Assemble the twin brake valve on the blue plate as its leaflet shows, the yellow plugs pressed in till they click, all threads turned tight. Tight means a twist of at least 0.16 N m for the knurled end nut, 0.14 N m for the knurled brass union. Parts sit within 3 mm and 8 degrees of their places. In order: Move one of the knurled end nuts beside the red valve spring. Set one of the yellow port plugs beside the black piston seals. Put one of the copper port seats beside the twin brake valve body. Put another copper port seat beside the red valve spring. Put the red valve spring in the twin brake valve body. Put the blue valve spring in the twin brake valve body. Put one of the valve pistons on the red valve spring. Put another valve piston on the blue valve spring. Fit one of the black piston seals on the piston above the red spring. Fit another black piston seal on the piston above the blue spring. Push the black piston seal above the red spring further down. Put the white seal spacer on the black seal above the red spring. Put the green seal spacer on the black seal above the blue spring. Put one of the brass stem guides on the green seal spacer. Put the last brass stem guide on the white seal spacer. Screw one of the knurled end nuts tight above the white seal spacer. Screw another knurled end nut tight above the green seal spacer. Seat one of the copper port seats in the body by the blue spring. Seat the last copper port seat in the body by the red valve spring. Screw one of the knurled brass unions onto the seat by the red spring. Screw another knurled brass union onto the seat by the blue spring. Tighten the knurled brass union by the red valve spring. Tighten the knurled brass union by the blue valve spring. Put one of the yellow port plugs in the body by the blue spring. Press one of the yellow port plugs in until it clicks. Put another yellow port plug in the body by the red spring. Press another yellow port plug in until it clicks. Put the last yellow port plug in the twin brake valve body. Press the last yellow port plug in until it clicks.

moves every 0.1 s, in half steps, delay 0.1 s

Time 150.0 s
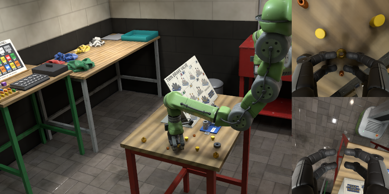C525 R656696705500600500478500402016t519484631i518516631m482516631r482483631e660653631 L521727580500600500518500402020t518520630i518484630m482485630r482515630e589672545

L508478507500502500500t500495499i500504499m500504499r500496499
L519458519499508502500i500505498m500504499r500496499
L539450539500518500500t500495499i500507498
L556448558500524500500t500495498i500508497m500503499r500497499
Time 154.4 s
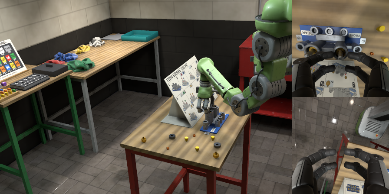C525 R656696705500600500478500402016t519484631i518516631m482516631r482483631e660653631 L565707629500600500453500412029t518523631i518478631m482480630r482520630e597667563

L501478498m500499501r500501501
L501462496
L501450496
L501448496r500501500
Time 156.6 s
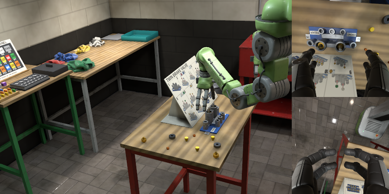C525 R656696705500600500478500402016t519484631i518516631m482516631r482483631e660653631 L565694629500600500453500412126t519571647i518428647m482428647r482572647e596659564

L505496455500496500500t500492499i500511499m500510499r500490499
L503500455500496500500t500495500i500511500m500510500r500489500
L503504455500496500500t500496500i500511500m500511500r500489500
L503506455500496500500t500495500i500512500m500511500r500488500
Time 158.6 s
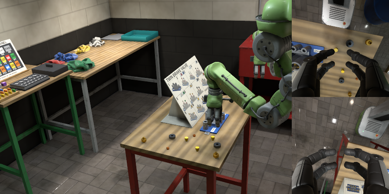C525 R656696705500600500478500402016t519484631i518516631m482516631r482483631e660653631 L568699583500600500466500406031t519523647i518477647m482477647r482523647e615663528

L502528465
L504532472500498500500
L502536475500498500500
L502540482
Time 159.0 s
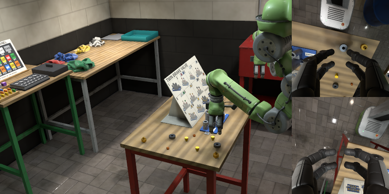C525 R656696705500600500478500402016t519484631i518516631m482516631r482483631e660653631 L569705576500600501468501405030t519523647i518477647m482477647r482523647e620667524

L502542488
L501540492
L499532496
L501520498
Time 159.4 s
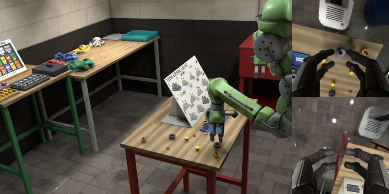C525 R656696705500600500478500402016t519484631i518516631m482516631r482483631e660653631 L569713573500600500469500405031t519523647i518477647m482477647r482523647e623670522

L500508500
hold
L501500498
hold
hold
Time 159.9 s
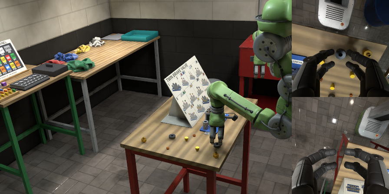C525 R656696705500600500478500402016t519484631i518516631m482516631r482483631e660653631 L569716573500600500469500405031t519523647i518477647m482477647r482523647e624671522

L501516498
L501530498t500497500i500503500m500503500r500497500
L503530499500498500500t500495500i500505500m500505500r500495500
L501520498t500495500i500505500m500505500r500495500
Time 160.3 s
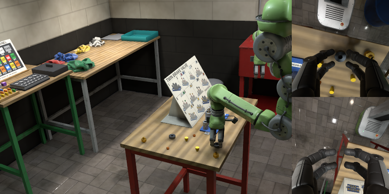C525 R656696705500600500478500402016t519484631i518516631m482516631r482483631e660653631 L569720573500600500469500405027t519521647i518478647m482479647r482522647e624672521

L501510498t500495500i500505500m500505500r500495500
Lt500498499i500502499m500502499r500498499
Lt500494498i500508497m500508497r500492497
Lt500499500i500502500m500502500r500498500
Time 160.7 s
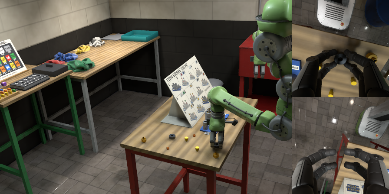C525 R656696705500600500478500402016t519484631i518516631m482516631r482483631e660653631 L569722573500600500470500405017t519516646i518484646m482484646r482517646e624672521

Lt500495499i500507498m500507498r500493498
Lt500492497i500512496m500512496r500488496
Lt500490496i500514494m500514494r500486494
L500500500
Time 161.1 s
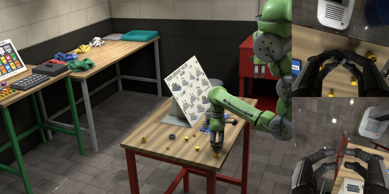C525 R656696705500600500478500402016t519484631i518516631m482516631r482483631e660653631 L569722573500600500470500405010t519513646i518487645m482487645r482513645e624672521

Li500511495m500511495r500488495
Lt499493497i500510496m500510496r500489496
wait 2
L502480513500488500500
L501462534500474500500
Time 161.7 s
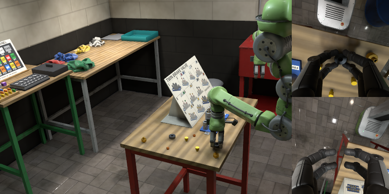C525 R656696705500600500478500402016t519484631i518516631m482516631r482483631e660653631 L569723573500600500470500405009t519513645i518488645m482488645r482513645e624672521

L498450559500454500500
L499444580500436500500
L499444593500428500500
L498446595500426500500
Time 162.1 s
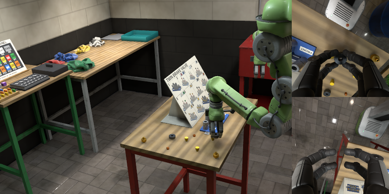C525 R656696705500600500478500402016t519484631i518516631m482516631r482483631e660653631 L569713585499600500502500400009t519513645i518488645m482488645r482513645e616672528

L499446593501424498500
L501444594503424499500i500509496
L501444592502426501500
L500448589502428501500i500509497
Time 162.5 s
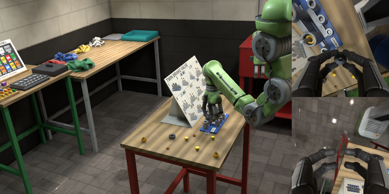C525 R656696705500600500478500402016t519484631i518516631m482516631r482483631e660653631 L569701606500600499555499417009t519513645i518488645m482488645r482513645e605666544

L499458580502434501500
L499470570502442501500
L499490544502462501500
L499506521502480501500
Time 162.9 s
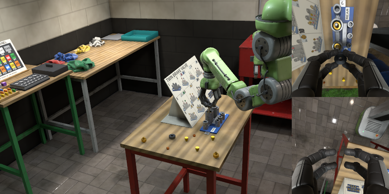C525 R656696706500600500478500402016t519484631i518516631m482516631r482483631e660653631 L569693624500600499588500453010t519513645i518487645m482488645r482513645e599657560

L501508504t500494497m500509496r500491496
hold
hold
Lt499493497i500511495m500511495r500488495e503490492
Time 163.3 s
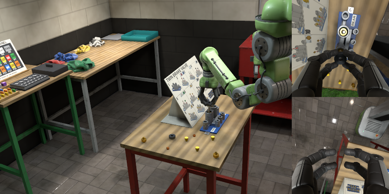C525 R656696705500600500478500402016t519484631i518516631m482516631r482483631e660653631 L569694628500600499592500461010t519513645i518487645m482488645r482513645e598659562

L501500498502500501500t499491496i500513494m500513494r500486494
hold
hold
L499498496
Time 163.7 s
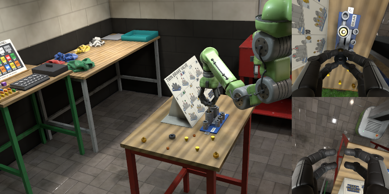C525 R656696705500600500478500402016t519484631i518516631m482516631r482483631e660653631 L569694628499600500592500461009t519512645i518488645m482488645r482513645e599658562

hold
Le500488500
hold
hold
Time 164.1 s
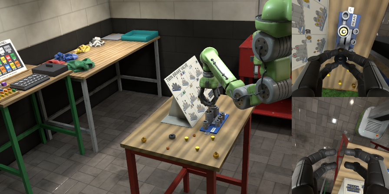C525 R656696705500600500478500402016t519484631i518516631m482516631r482483631e660653631 L569694628499600500592500461009t519512645i518488645m482488645r482513645e599658562

L501512498
L501524498
L501530498
L501530498
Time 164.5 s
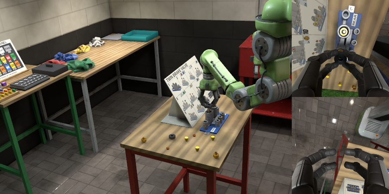C525 R656696705500600500478500402016t519484631i518516631m482516631r482483631e660653631 L569697628499600500592500461009t519512645i518488645m482488645r482513645e599660561

L501526496
L501516498501508498500
L501508498500546500500
L501500498502588501500
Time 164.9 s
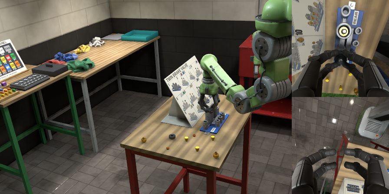C525 R656696705500600500478500402016t519484631i518516631m482516631r482483631e660653631 L569703628500600500590500455007t519512645i518489644m482488645r482513645e599663561

L501500498500610500500
L501500498500614500500
L501500498500612500500
L501500498500612500500
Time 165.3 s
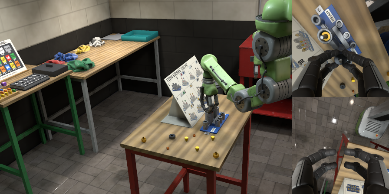C525 R656696705500600500478500402016t519484631i518516631m482516631r482483631e660653631 L569703628500600500531500405007t519512645i518489644m482488645r482513645e599661560

L501500498500614500500
L501500498500612500500
L501500498500612500500
L499500497500612500500
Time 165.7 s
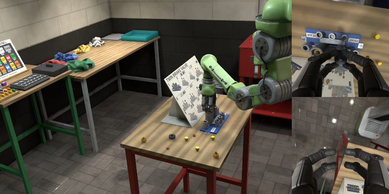C525 R656696705500600500478500402016t519484631i518516631m482516631r482483631e660653631 L569703627500600500450500413007t519512645i518489644m482488644r482513645e600658559

L499500497500612500500
L498500499500612500500
L498500499502614501500
L498500499502614501500
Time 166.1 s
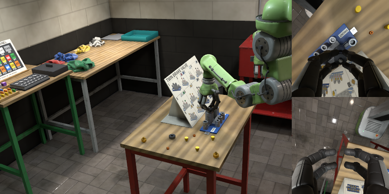C525 R656696705500600500478500402016t519484631i518516631m482516631r482483631e660653631 L569703627500600500402500479007t519511645i518489644m482488645r482513645e600655559

L500500500500612500500
L500500500499612502500
L500500500500612500500
L500500500500612500500t499493497m500514494r500486494
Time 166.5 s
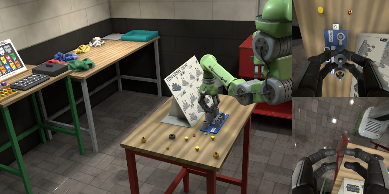C525 R656696705500600500478500402016t519484631i518516631m482516631r482483631e660653631 L569703627500600500419500559007t519511644i518488644m482488645r482512645e600652558

L500500500502614501500
L500500500502614501500
L500500500500612500500
L500500500500612500500
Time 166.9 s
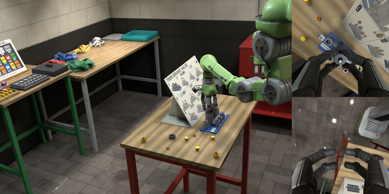C525 R656696705500600500478500402016t519484631i518516631m482516631r482483631e660653631 L569703627500600500489500599007t519511644i518488644m482488645r482512645e600648558

L500500500500614500500
L500500500500612500500
L500500500500612500500i500513494
L500500500502612501500
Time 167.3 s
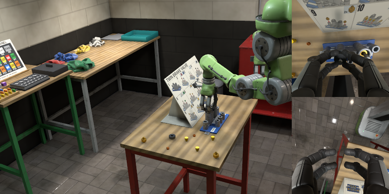C525 R656696705500600500478500402016t519484631i518516631m482516631r482483631e660653631 L569703627500600500567500575007t519511644i518488644m482488645r482512645e600645558

L500500500502612501500e500500500
L500500500500606500500
L500500500500568500500
hold
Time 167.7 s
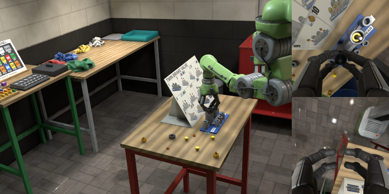C525 R656696705500600500478500402016t519484631i518516631m482516631r482483631e660653631 L569703627500600500600500507006t519511644i518489644m482488645r482513645e601643557

hold
hold
L501498498500500500500
hold
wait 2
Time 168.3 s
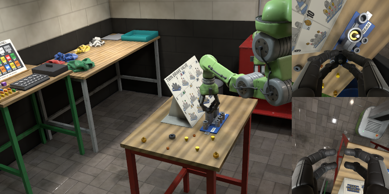C525 R656696705500600500478500402016t519484631i518516631m482516631r482483631e660653631 L569703627500600500600500502007t519511645i518489644m482488645r482513645e601643557

L500500500500496500500t500496499i500507498m500509497r500491497
L500500500500492500500t500499500i500501500m500502500r500498500
L502500501500492500500t500501500i500499500m500499500r500501500
L502500501500486500500t500501500i500499500m500499500
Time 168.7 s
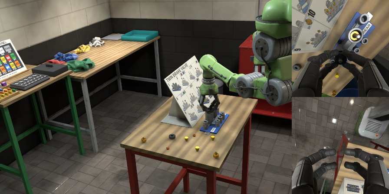C525 R656696705500600500478500402016t519484631i518516631m482516631r482483631e660653631 L569703627500600500600500505008t519512645i518488645m482487645r482514646e600643557

L501500498500446500500t500502499i500498499m500499499r500502499
L501500498500404500500t500503500i500498500m500498500r500503500
L501500498500384500500i500497500r500503500
L501498498500380500500i500497500m500498500
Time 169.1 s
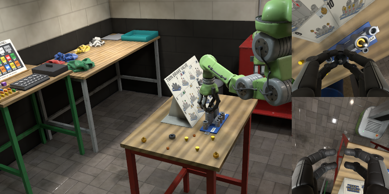C525 R656696705500600500478500402016t519484631i518516631m482516631r482483631e660653631 L569703628500600500586500551013t519515645i518486644m482484645r482516645e600645557

L503498497500380500500r500501500
L501498496499380502500i500499500m500500499
L501500496499380502500i500501500
L501500498502380501500i500501500m500501500r500499500
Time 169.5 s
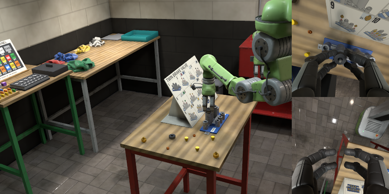C525 R656696705500600500478500402016t519484631i518516631m482516631r482483631e660653631 L569703627500600500515500599016t519516645i518484644m482483645r482517645e600649558

L501498498502380501500i500501500
L501498498500382500500i500501500
L501500498500382500500i500501500
L501500498500382500500
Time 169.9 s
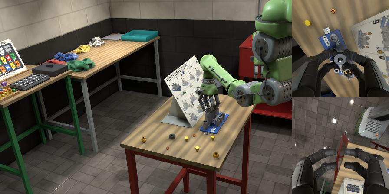C525 R656696705500600500478500402016t519484631i518516631m482516631r482483631e660653631 L569703627500600500433500574015t519516645i518485644m482483645r482517645e600653558

L503498499500380500500i500501500
L501498498500380500500
L501498498500382500500e499510504
L501500498500382500500
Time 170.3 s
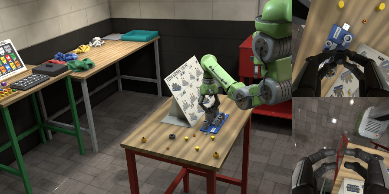C525 R656696705500600500478500402016t519484631i518516631m482516631r482483631e660653631 L569703627500600500400500494015t519516645i518485644m482484645r482517645e600657559

L501500498500380500500
L501500498500380500500
L501498498502382501500
L501498498502382501500t499501501i500495502m500499501r500501501
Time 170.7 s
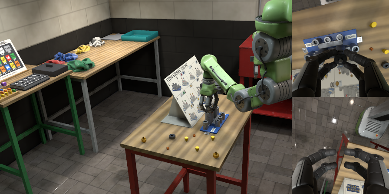C525 R656696705500600500478500402016t519484631i518516631m482516631r482483631e660653631 L569703628500600500441500419015t519516645i518485644m482484645r482517645e599660560

L501498496500380500500t499503501m500502501r500498501
L499498496500390500500m500502501r500503501
L501500498500434500500t500498500i500503500m500502500r500498500
L501500498500488500500t500492498i500511497m500508497r500491497
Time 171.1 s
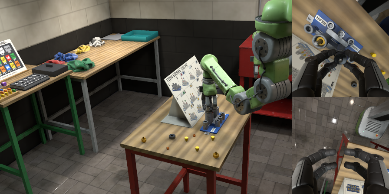C525 R656696705500600500478500402016t519484631i518516631m482516631r482483631e660653631 L569703627500600500519500402022t518518646i518481646m482485646r482517646e599664561

L501498498500550500500t500488496i500517494m500514494r500484494
L501498496500596500500t500489496i500515494m500514494r500484494
L501498498500616500500i500512495
L501498498500620500500
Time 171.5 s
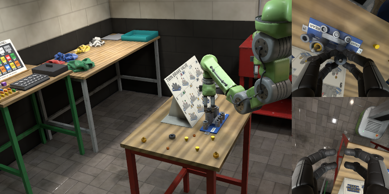C525 R656696705500600500478500402016t519484631i518516631m482516631r482483631e660653631 L569703627500600499475499403010t519513645i518487645m482488645r482513645e599663560

L501498496500620500500t499493497i500513495r500488495
L501498498501620498500
L501498498501620498500
L501498498502620501500
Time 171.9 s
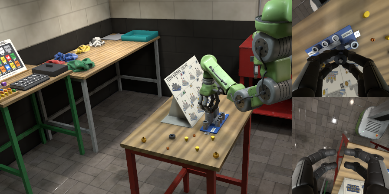C525 R656696705500600500478500402016t519484631i518516631m482516631r482483631e660653631 L569703627501600500409500459010t519513645i518487645m482489645r482512645e600660560

L501498498502620501500
L499498497500620500500
L499498497500620500500
L501498498502620501500
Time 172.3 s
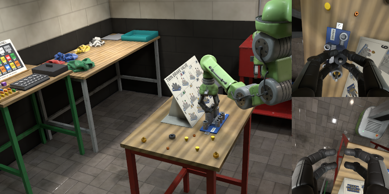C525 R656696705500600500478500402016t519484631i518516631m482516631r482483631e660653631 L569703627501600500411501545010t519512645i518487645m482489645r482512645e600657559

L501498498502620501500
L501498498500620500500
L500498500500620500500
L500498500502620501500
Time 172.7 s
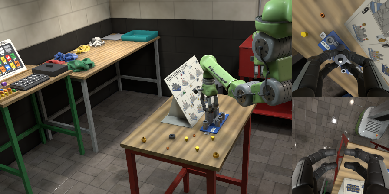C525 R656696705500600500478500402016t519484631i518516631m482516631r482483631e660653631 L569703627500600499479501598009t519512645i518487645m482489645r482512645e600653558

L501498498502620501500
L501498498500620500500
L500498500500620500500
L500498500500620500500i501514494r501489495
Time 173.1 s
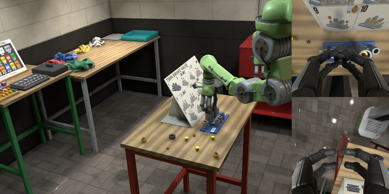C525 R656696705500600500478500402016t519484631i518516631m482516631r482483631e660653631 L569703627500600499563500578009t519512645i518487645m482488645r482512645e600649558

L501496498502620501500
L501498498500610500500
L500498500500570500500
hold
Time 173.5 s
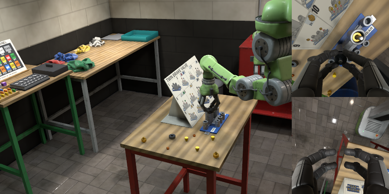C525 R656696705500600500478500402016t519484631i518516631m482516631r482483631e660653631 L569703627500600499600500507009t519512645i518488645m482488645r482513645e601646557

hold
L503498499500500500500
hold
hold
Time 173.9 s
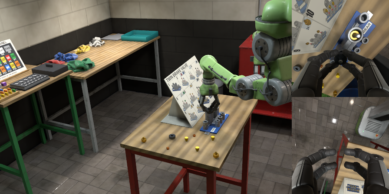C525 R656696705500600500478500402016t519484631i518516631m482516631r482483631e660653631 L569703627500600500600500502009t519512645i518488645m482488645r482513645e601645557

L501496498500496500500t499495498i501510496m501508497r501491497
L503496499500494500500t500498499i500503499m500503499r500497499
L503498499500492500500t500501500i500499500m500499500r500501500
L501498498502484501500t500501500i500499500m500499500r500501500
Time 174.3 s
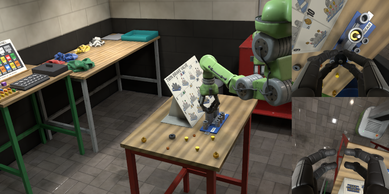C525 R656696705500600500478500402016t519484631i518516631m482516631r482483631e660653631 L569703627500600499600500504011t519513645i518487645m482487645r482513645e601645557

L501496498502446501500t500502500i500499500m500499500r500502500
L501496498500404500500t500502500i500498500m500498500r500502500
L503496499500384500500t500502499m500498499r500502499e499506504
L501498498500380500500t500501500i500498500r500502500
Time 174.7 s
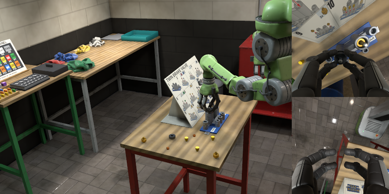C525 R656696705500600500478500402016t519484631i518516631m482516631r482483631e660653631 L569703627500600500586500551016t519516645i518484645m482484646r482516646e601647557

L501500498500380500500r500502500
L501500496500380500500r500501500
L503498497500380500500
L501498496500380500500m500501500r500499500
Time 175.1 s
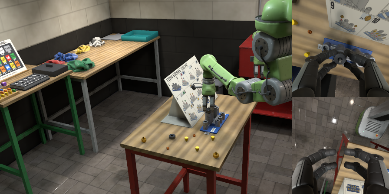C525 R656696705500600500478500402016t519484631i518516631m482516631r482483631e660653631 L569703627500600500514500599018t519517645i518483645m482483645r482518645e600650558

L501498498500380500500
L501500498500380500500
L501500498500382500500t500501500
L501500496500382500500
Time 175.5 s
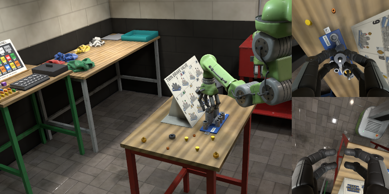C525 R656696705500600500478500402016t519484631i518516631m482516631r482483631e660653631 L569703628500600500432500573018t519517645i518483645m482484645r482517645e600654558

L501498496500380500500r500501500
L501498498500380500500t500501501i500499501m500498501r500502501
L501500498500380500500t499502501i500498501m500497501
L501500498500380500500i500498501m500497501r500502501
